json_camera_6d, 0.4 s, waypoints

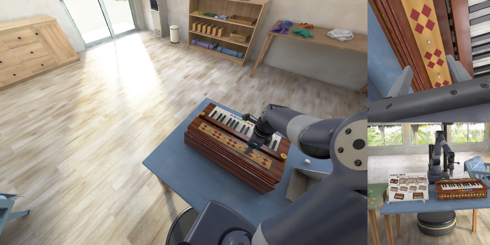R 313 114 632, -1 62 78, 60 -62 50, 66. Base. Camera 775, 0 -63 -78
{"arm": {"position": [0.313, 0.114, 0.632], "rotation": [-0.797, -0.475, 0.373, 0.604, -0.621, 0.499], "gripper": 0.066}, "base": [0.000, 0.000, 0.000]}

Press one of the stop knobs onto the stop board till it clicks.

{"arm": {"position": [0.420, 0.198, 0.564], "rotation": [-0.797, -0.473, 0.376, 0.604, -0.621, 0.499], "gripper": 0.066}, "base": [0.000, 0.000, -0.001]}
